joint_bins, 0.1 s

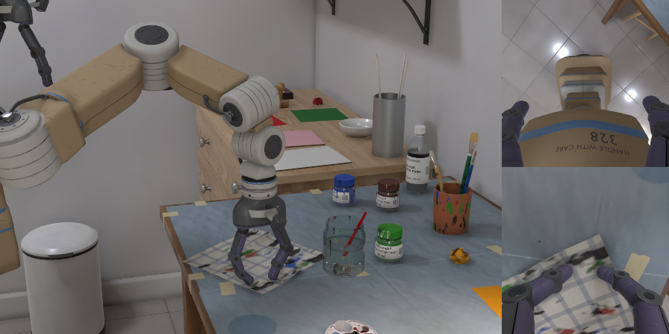R joints 116 1 106 105 69 15 23, 333 -508 777, 0 0 -100, -79 62 0, 27, tips 0 -23 147, 0 21 147. L joints 154 -17 -129 55 81 105 42, 283 -24 1089, 0 0 -100, 0 -100 0, 126, tips 0 75 146, 0 -74 147. Torso joints 336. Camera -699 -1101 1359, 82 48 -31, 50 -86 -1

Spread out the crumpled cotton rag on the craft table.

133 126 124 129 131 133 126 81 128 128 128 128 128 128 128 128 128 128 129 128 128 255 128 128 128 128 128 128 128
